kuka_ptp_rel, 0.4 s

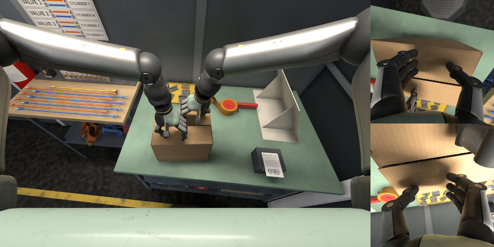R joints 106 21 -117 105 -54 -4 83, 552 -35 220, 25 17 -95, -2 99 17, 58, tips 0 -38 145, 23 37 147, 0 38 147, -23 38 147. L joints 106 24 -116 112 -58 13 88, 440 48 217, -10 -16 -98, -2 99 -16, 59, tips 0 39 145, 23 -37 147, 0 -38 147, -23 -38 147. Torso joints 834. Base. Head 0 55. Camera 126 0 750, 57 0 -82, 0 -100 0

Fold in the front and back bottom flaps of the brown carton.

R: PTP_REL {A1 1.53, A2 0.76, A3 0.83, A4 -0.46, A5 -1.07, A6 2.00, A7 -0.73}
R: GRIP(55.0)
R: SET_thumb({thumb_x 0.0, thumb_y 4.5, thumb_z -0.8})
R: SET_index({index_x 0.0, index_y -2.5, index_z 0.0})
R: SET_middle({middle_x 0.0, middle_y -1.6, middle_z 0.0})
L: PTP_REL {A1 1.75, A2 1.64, A3 1.24, A4 2.98, A5 -1.18, A6 0.76, A7 1.50}
L: GRIP(68.2)
L: SET_thumb({thumb_x 0.0, thumb_y 6.3, thumb_z -0.7})
L: SET_index({index_x 0.0, index_y -5.2, index_z 0.0})
L: SET_middle({middle_x 0.0, middle_y -5.6, middle_z 0.3})
L: SET_ring({ring_x 0.0, ring_y -5.4, ring_z -0.1})
